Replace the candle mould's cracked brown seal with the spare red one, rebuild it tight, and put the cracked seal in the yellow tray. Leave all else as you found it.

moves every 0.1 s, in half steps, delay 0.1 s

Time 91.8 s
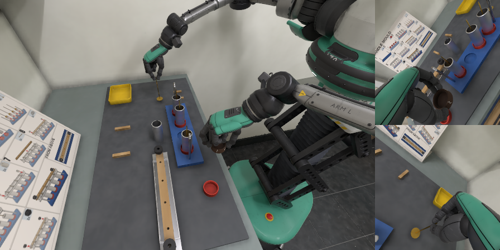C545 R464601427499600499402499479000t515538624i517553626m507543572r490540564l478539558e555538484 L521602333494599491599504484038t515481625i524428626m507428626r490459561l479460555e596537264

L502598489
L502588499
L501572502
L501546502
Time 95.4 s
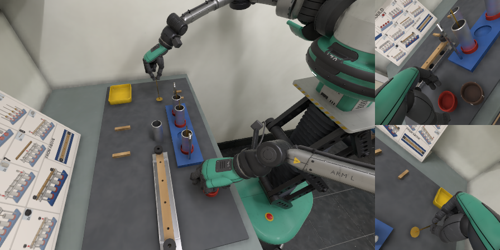C545 R464601427499600499402499479000t515538624i517553626m507543572r490540564l478539558e555538484 L516622314497600500599503484056t515489625i524418626m507417625r490460566l479461560e604544261

L500528500499500503500
L500526500
L500518500
L500510500
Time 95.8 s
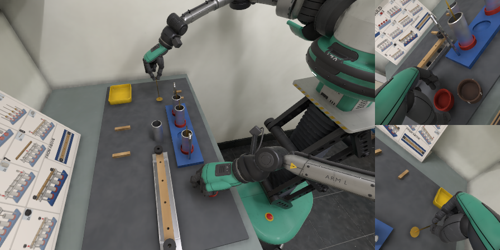C545 R464601427499600499402499480000t515538624i517553626m507543572r490540564l478539558e555538484 L516627314495600500599505484056t515489625i524418626m507417625r490460566l479461560e603546261

hold
hold
hold
Lt500495500i500506500m500505500
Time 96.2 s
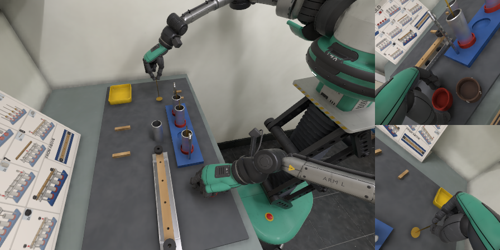C545 R464601427499600499402499480000t515538624i517553626m507543572r490540564l478539558e555538484 L516628314495600500599505484056t515489625i524418626m507417625r490460566l479461560e603547261

Lt500489500i500511500m500511500
Lt500489500i500512500m500512500
Lt500489499i500513499m500512500
Lt500499499i500502499m499500500
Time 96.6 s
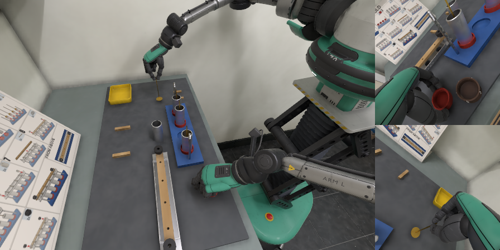C545 R464601427499600499402499480000t515538624i517553626m507543572r490540564l478539558e555538484 L516628314495600500599505484041t515482625i524426626m507426625r490460566l479461560e603547261

Lt501496499i499501499m499500499r500500498l500499498
L500498500t501495499r500500497l500500497
L500492500t501493499i499503499m500502499
L502476503i500504500r500499498l500500498
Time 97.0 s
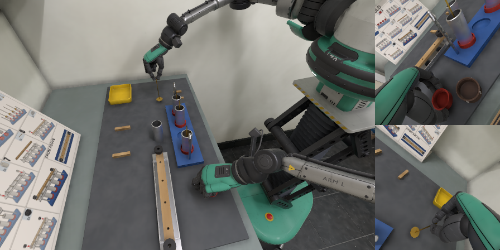C545 R464601427499600499402499479000t515538624i517553626m507543572r490540564l478539558e555538484 L516628314495600500599505484040t515482624i524427625m506427625r490460564l479461558e603547261

L504456509498500501500e502476496
L507432517494500502500
L509410525488500501500t500495500r500499498l500499499
L509398535488500501500
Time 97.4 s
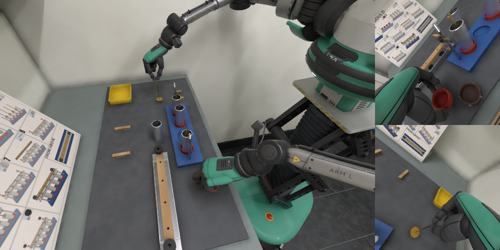C545 R464601427499600499402499480000t515538624i517553626m507543572r490540564l478539558e555539484 L517620316495600499599505484038t515481624i524428626m506427625r490459562l478461556e604543261

L506400544488500501500
L497414560491500501500
L487428578e441466534
L477442592497500499500e427468546
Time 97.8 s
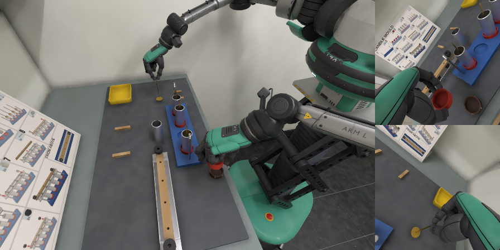C545 R464600427499600499402499479000t515538624i517553626m507543572r490540564l478539558e555539484 L517601324493599491599505484038t515481625i524428626m506428625r490458561l478460555e601537262

L472450598e422468557
L463460599e419478569
L454472596e424482573
L442484594e425494582
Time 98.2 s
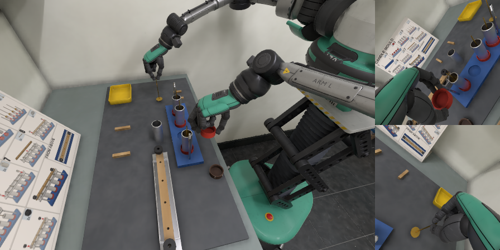C545 R464601427499600499402499480000t515538624i517553626m507543572r490540564l478539558e555538484 L512591343494599490599504484038t515481625i524428626m506428625r490458561l478460555e586531273

L433492591e431498587
L436510581
L445528566
L464556543
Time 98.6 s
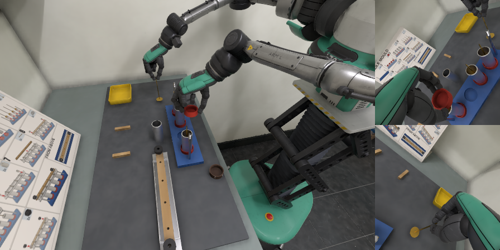C545 R464600427499600499402499479000t515538624i517553626m507543572r490540564l478539558e555538484 L499589361494599490599504484038t515481625i524428626m506428625r490458561l478460555e572530290

L482580519501500502500
L494598502e492542513
L498602497
L499594498
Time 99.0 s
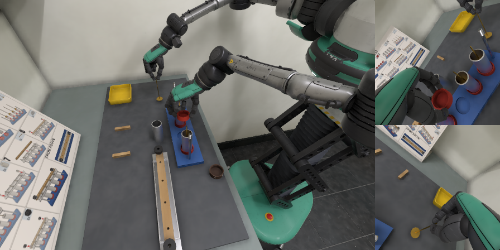C545 R464601427499600499402499479000t515538624i517553626m507543572r490540564l478539558e555538484 L494603367495599490599504484038t515481625i524428626m506428625r490458561l478460555e567538298

L500582500
L502558499
L502536499
L502516499
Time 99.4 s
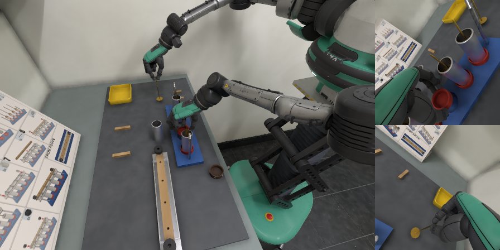C545 R464601427499600499402499480000t515538624i517553626m507543572r490540564l478539558e555538484 L494620367494599490599504484038t515481625i524428626m506428625r490458561l478460555e566546300

L500506500
hold
hold
hold
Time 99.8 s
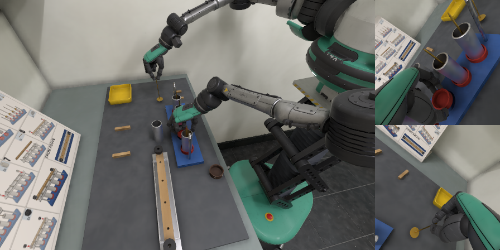C545 R464601427499600499402499480000t515538624i517553626m507543572r490540564l478539558e555538484 L494622367494599490599504484038t515481625i524428626m506428625r490458561l478460555e566548300

L500504500
L500508500
L498512501
L499510503
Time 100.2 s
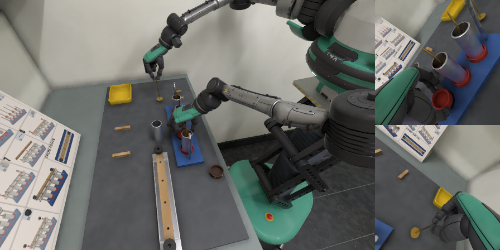C545 R464601427499600499402499480000t515538624i517553626m507543572r490540564l478539558e555538484 L494623367494599490599504484038t515481625i524428626m506428625r490458561l478460555e566548300

L502508503e496498508
L503504505
L502502503
L501504502
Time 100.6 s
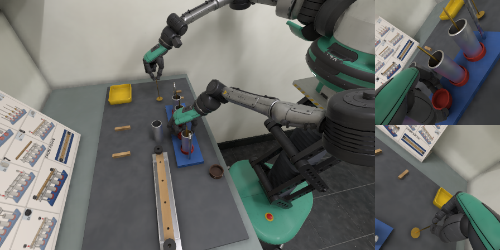C545 R464601427499600499402499479000t515538624i517553626m507543572r490540564l478539558e555538484 L494625367494599490599504484038t515481625i524428626m506428625r490458561l478460555e566548301

hold
hold
hold
L500502500t501498500i499502500m500501500
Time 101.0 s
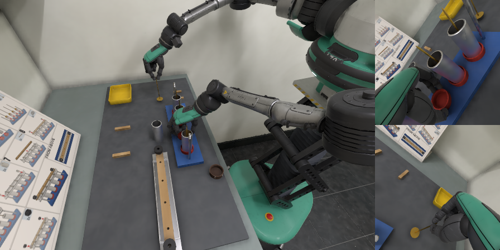C545 R464601427499600499402499479000t515538624i517553626m507543572r490540564l478539558e555538484 L494625367494599490599504484038t514481625i524429626m506428625r490458561l478460555e566548301

L500500500t501500500i500499500m500501500
Lt500501500m500499500
L500498500t500502500i500498500m500498500
L500492500t500502500i500498500m500497500
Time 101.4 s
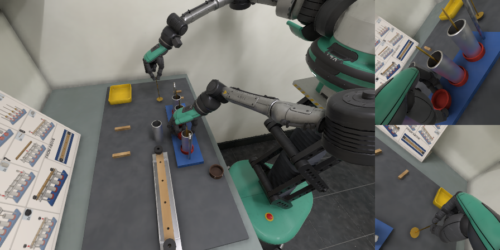C545 R464601427499600499402499480000t515538624i517553626m507543572r490540564l478539558e555538484 L494625367494599490599504484039t514482625i524428626m506427625r490458561l478460555e566548301

L500484500t500503500i500497500m500497500
L501464497t501506500i500491500m500493500r500500502l500500501
L501444497t501504500l500500502
L499424496i500495500
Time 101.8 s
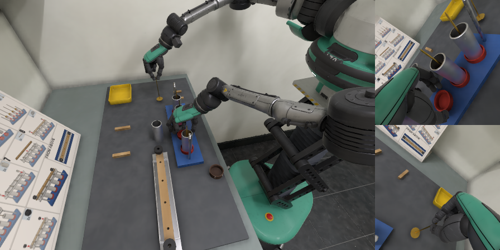C545 R464601427499600499402499480000t515538624i517553626m507543572r490540564l478539558e555538484 L494622367494599490599504484048t514486625i524423626m506422625r490458561l478460556e566547301

L497416495r500500502l500500502e506454484
L480422492502500499500i500500499e501458494
L461436492502498499500r500500502
L441462491503492498500
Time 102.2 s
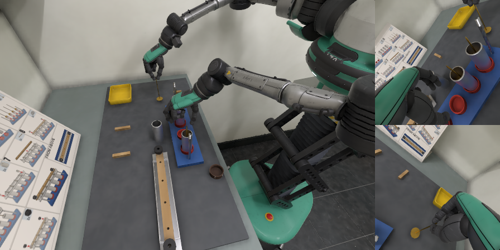C545 R464600427499600499402499480000t515538624i517553626m507543572r490540564l478539558e555538484 L493606366494599491599505484054t515488625i524418626m506419625r490458564l478460558e567539298

L428478493506486498500r500501501l501501501
L425492495509478496500
L428498497512472497500r500501501
L442508500512474497500
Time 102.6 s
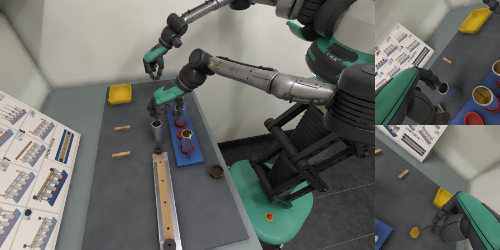C545 R464601427499600499402499480000t515538624i517553626m507543572r490540564l478539558e555539484 L480601365497600494600503493054t515488625i524418625m506419625r490459565l479461559e564539305

L460518501509482499500e490514543
L481522501504490499500
L493518500
L499512498
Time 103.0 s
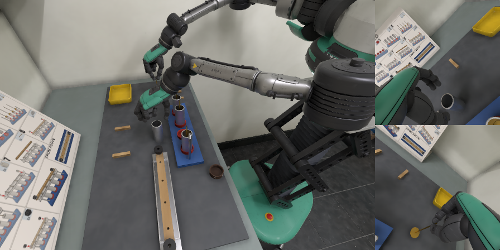C545 R464601427499600499402499479000t515538624i517553626m507543572r490540564l478539558e555538484 L471604365499600500600501506054t515488625i524418625m506419625r490460566l479461559e562542313

hold
hold
hold
L501506502t500497499i500503500m500503500
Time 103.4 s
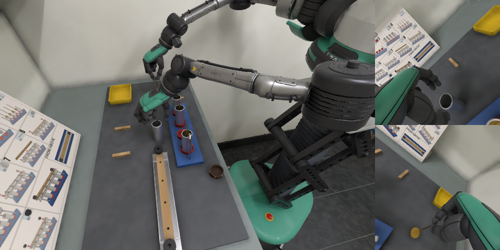C545 R464601427499600499402499479000t515538624i517553626m507543572r490540564l478539558e555538484 L471605365499600500600501507054t515488625i524418625m506419625r490460566l479461559e562543314

L501514502i500502501m500502500
L503526501t500492499i499504500m500504499r500500498l500500498
L503532501499500498500t500499500i500501500m500501500r499500500l500500501
L503532501t500495500i500503500m500503500r500500499l501500500
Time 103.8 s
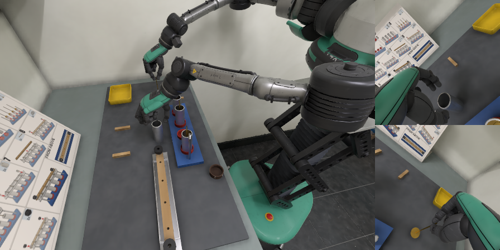C545 R464601427499600499402499479000t515538624i517553626m507543572r490540564l478539558e555538484 L471608365499600500600501507048t515484624i524421626m506421625r490460565l479461559e562545314

L501522502t500503501i501500500m500500501r500500501l500500501
L500510500r500500501
Lt500503500i500499500
hold
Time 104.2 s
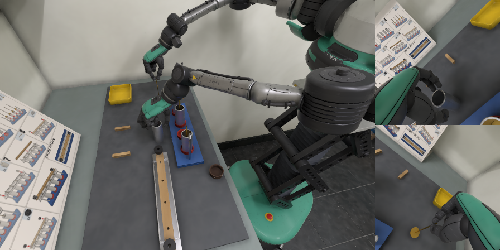C545 R464601427499600499402499479000t515538624i517553626m507543572r490540564l478539558e555538484 L471613366500600500600500507046t515484625i524422625m506422626r490460566l479461559e562547315

hold
Lt500494500i500506500m500506500
Lt500488500i500512500m500512500
Lt500488500i500512500m500513500
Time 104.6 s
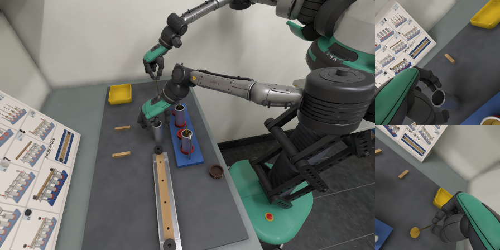C545 R464601427499600499402499480000t515538624i517553626m507543572r490540564l478539558e555538484 L471613365500600500600500507045t515484624i524423625m506424626r490460566l478461559e562547315

Lt500489500i500513500m500512499
Lt500499500i499501500m500501499
Lt501493498i499501499m500502498r500500499l501500499
Lt501488497i499502498m500503498r500500497l501500497
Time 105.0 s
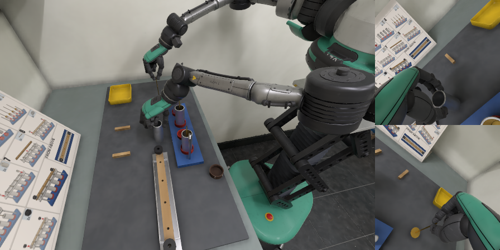C545 R464601427499600499402499480000t515538624i517553626m507543572r490540564l478539558e555538484 L471613365500600500600500507029t515478625i525433627m506433626r490460566l478461559e562547315

Lt501488497i499505498m500505498
L500496500t501488497i499508498m500508498r500500497l501500497
L500486500r500500497
L503472501m500507498l500500498
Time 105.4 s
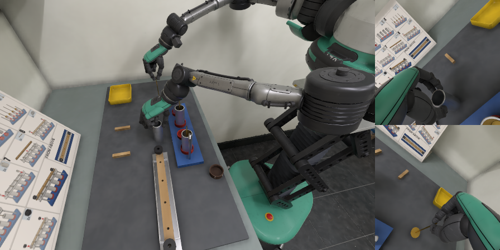C545 R464601427499600499402499479000t515538624i517553626m507543572r490540564l478539558e555538484 L471613365500600500600500507029t515476624i524432625m506432626r490460563l479461556e562547315

L509458499i499506499r500500497l500500498
L522452497
L543454496r500499497l500499498e509464456
L563464497e515462444
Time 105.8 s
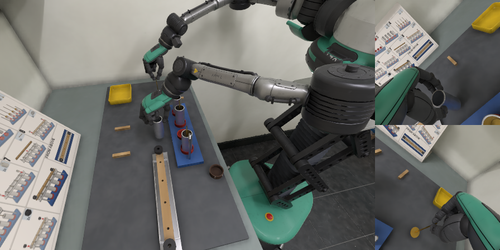C545 R464601427499600499402499479000t515538624i517553626m507543572r490540564l478539558e555538484 L473606365500600500600500507028t515476624i524432626m506433626r490460559l479461554e562544312

L578476498
L580488504r500499498l500499499
L572496510
L554506509502500499500
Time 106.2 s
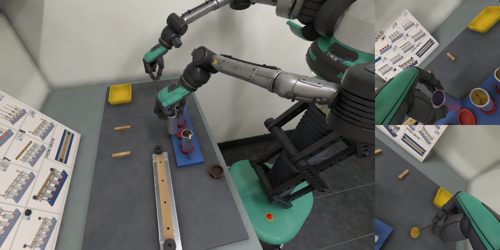C545 R464601427499600499402499479000t515538624i517553626m507543572r490540564l478539558e555538484 L487601365499600500600501507028t515476624i524432626m506433626r490459557l478460552e565538301

L533518507r499498499l500499499
L517522503
L507520503
L501510502
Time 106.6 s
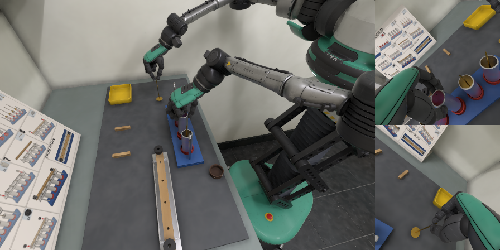C545 R464601427499600499402499479000t515538624i517553626m507543572r490540564l478539558e555538484 L494603367499600501600501507028t515476624i524432626m506433626r490457556l478458551e567539298

L500504500
hold
hold
L500502500498500501500
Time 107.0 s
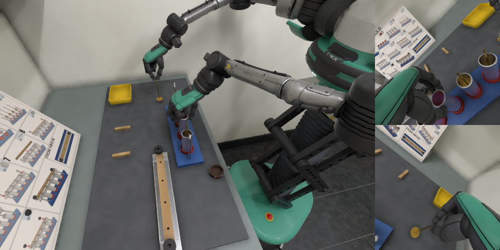C545 R464601427499600499402499479000t515538624i517553626m507543572r490540564l478539558e555538484 L494605367499600501600501507028t515476624i524432626m506433626r490457556l478458551e567540298

L498504501
L498510501498500501500
L500514500498500501500e496498508
L500516500
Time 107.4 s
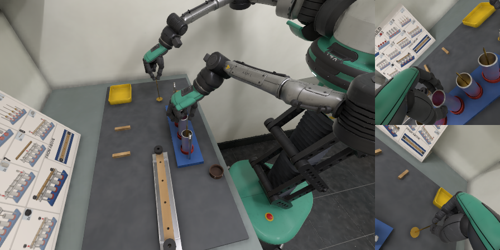C545 R464601427499600499402499480000t515538624i517553626m507543572r490540564l478539558e555538484 L494606367499600500600501507028t515476624i524432626m506433626r490457556l478458551e566540299

L500514500
L499510498
L501508497t499488498
hold
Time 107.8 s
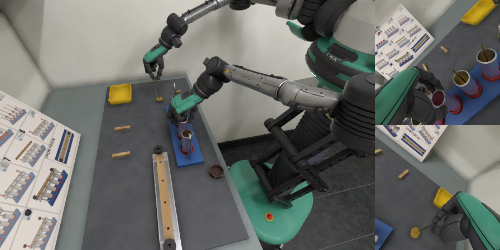C545 R464601427499600499402499479000t515538624i517553626m507543572r490540564l478539558e555539484 L494609367499600499600501507028t515476624i524432626m506433626r490457556l478458551e566541300

L502502499
hold
hold
Lt500494499i499503499m500503499
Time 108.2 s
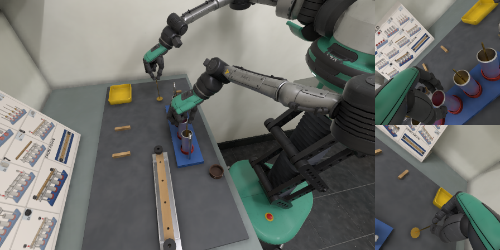C545 R464601427499600499402499480000t515538624i517553626m507543572r490540564l478539558e555539484 L494609367498600499600502507028t515476625i524433626m506433626r490457556l478458551e566541300

L500500500t501500500i500501500m500501500
Lt500501500i500499500m500499500
L500496500t500501500i500498500m500498500
R500498500 L502486499t500502500i500497500m500497500
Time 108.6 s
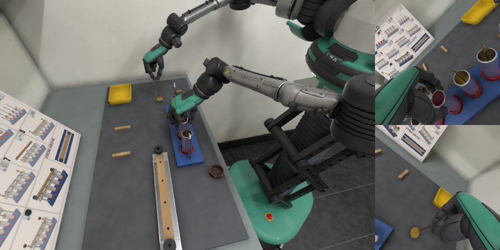C545 R464601427499600499402499479000t515538624i517553626m507543572r490540564l478539558e555539484 L494609367499600499600502507031t515478625i524432626m506432626r490457556l478458551e566541300

R500494500 L502472499t500503500i500497500m500497500
R502484499 L502448499t500507500i500492500m500491500r500502504l501502502
R503474498 L502430499t500512500i500488500m500487500r500501504l500501502
R504462492 L499422491502500499500t500512500i499487500m500486500r500502507l501502505
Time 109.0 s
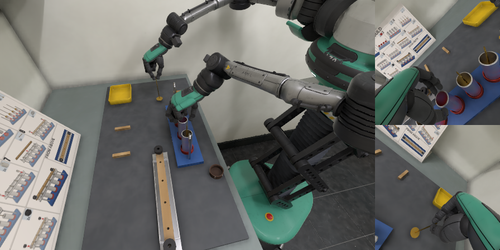C545 R464600427499600499402499479000t515538624i517553626m507543572r490540564l478539558e555538484 L494604366499600499600502507039t515482625i524427626m506427626r490458557l478459551e566539299

R504452485 L496428476m500492499r500500504e513464479
R508440473 L490448449t500503499r500500503e518472469
R512432461 L485470423r500500502l500500502e527486453
R516432448502500499500 L480492402r500500502e531500446
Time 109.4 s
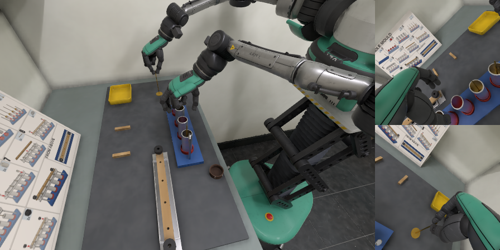C545 R465591424499600498402499480000t515538624i517553626m507543572r490540564l478539558e555536484 L493590362499600500600501507064t515493625i523414626m506414625r490459563l479461556e569532295

R518436437 L478500392r500500502l500500502e536506442
R523446427 L477506390e535508448
R525454423 L477510393500498500500r500501501l501500502e532508457
R528466419 L475524399500494500500
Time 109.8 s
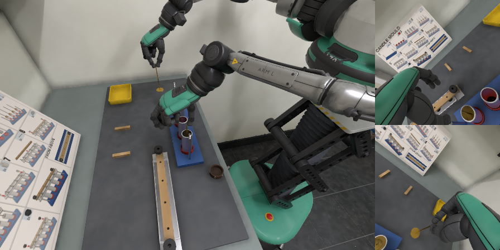C545 R468578412499600499402499480000t515538624i517553626m507543572r490540564l478539558e552531479 L489590342499600500600501507064t515493624i523414626m506414625r490459565l478461558e575533284

R529472418 L476538403502490499500r500501501
R531484417 L478556409502486499500
R530486415e479480454 L477560415500484500500
R534490417 L480564427500484500500
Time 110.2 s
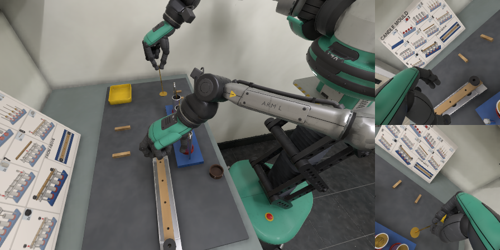C545 R474572396499600499402499480000t515538624i517553626m507543572r490540564l478539558e547527472 L485597322500600501599500513064t515493624i523414626m506414625r490460566l479461560e580537278

R537492425 L485566442500488500500e503524498
R540492434 L492562467e499520503
R545494441 L497560488e499522506
R546498450 L500546500e494520506
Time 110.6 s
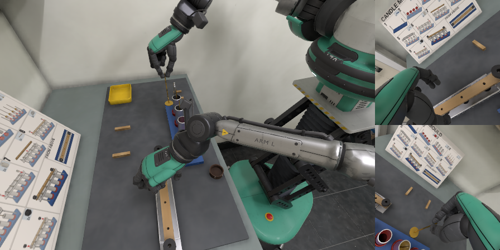C545 R481571380500600499402499479000t515538624i517553626m507543572r490540564l478539558e544524463 L481610310500600501598500521064t515493624i523414626m506414625r490460566l479461560e580542278

R544500458 L500528500
R538506467 L500514500501498502500
R533508473
R524514482
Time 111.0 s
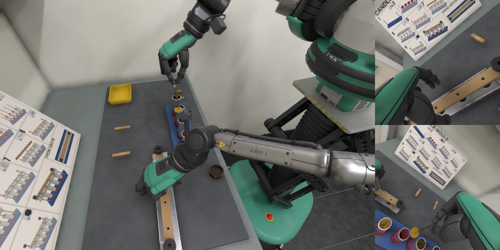C545 R490571371500600499402499479000t515538624i517553626m507543572r490540564l478539558e542523458 L481617310500600501598500522064t515493624i523414626m506414625r490460566l479461560e580545279

R518516488
R510516493
R502516496
R499512498
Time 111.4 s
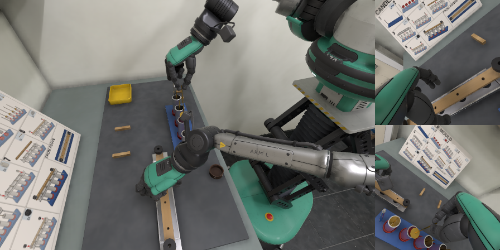C545 R494574368500600499402500479000t515538624i517553626m507543572r490540564l478539558e542524457 L481617310499600501598500522064t515493624i523414626m506414625r490460566l479461560e580545278

R500506500
hold
hold
hold
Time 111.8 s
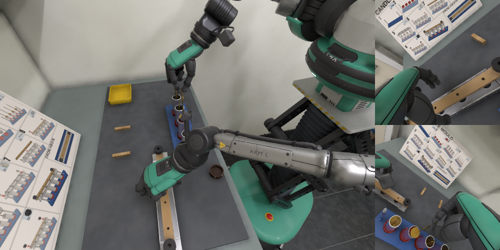C545 R493576368500600499402500479000t515538624i517553626m507543572r490540564l478539558e541525456 L481617310499600501598500522064t515493624i523414626m506414625r490460566l479461560e580545278

R500502500 L503504501
R499504498 L503512501500502500500
R498506497 L503526501
R497506495 L502536499
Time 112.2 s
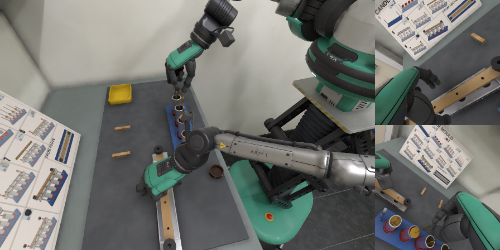C545 R493576368500600499402500479000t515538624i517553626m507543572r490540564l478539558e541525456 L481618310499600501598500522064t515493624i523414626m506414625r490460566l479461560e580546278

R496510498 L500542500
R497514499 L500540500
R500518500 L501532502
R500518500 L503522501
